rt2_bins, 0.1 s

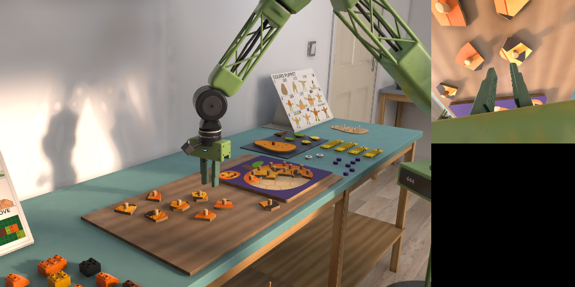R 850 -96 50, 0 0 -100, 64 -77 0, 25. Base. Camera 1133 983 497, -26 -93 -28, -96 27 0

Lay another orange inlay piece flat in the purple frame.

0 146 136 128 129 129 132 194 128 128 128
